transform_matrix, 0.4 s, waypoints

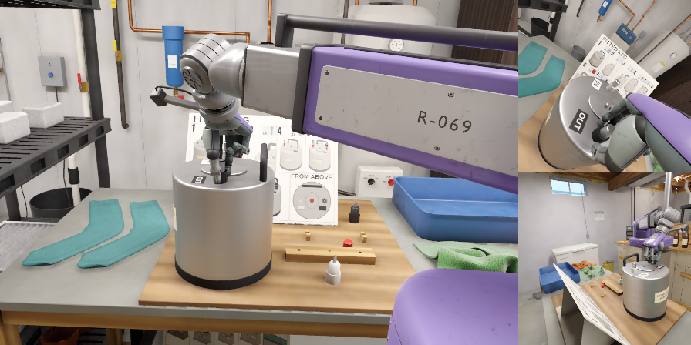R 479 447 247, -1 -1 -100, 100 -9 -1, 27, tips 15 26 121, 25 68 123, 6 68 122, -8 29 68, -17 31 58. Base. Camera -218 324 490, 94 7 -32, 8 -100 3
matrix: 0.090 0.996 -0.014 0.479 0.996 -0.090 -0.009 0.447 -0.010 -0.013 -1.000 0.247; gripper: 0.027; thumb: 0.015 0.026 0.121; index: 0.025 0.068 0.123; middle: 0.006 0.068 0.122; ring: -0.008 0.029 0.068; little: -0.017 0.031 0.058
base: 0.000 0.000 0.000

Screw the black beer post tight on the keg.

matrix: -0.732 0.681 -0.007 0.479 0.681 0.732 -0.005 0.447 0.002 -0.008 -1.000 0.248; gripper: 0.029; thumb: 0.014 0.025 0.122; index: 0.024 0.070 0.122; ring: -0.008 0.031 0.077; little: -0.017 0.031 0.068
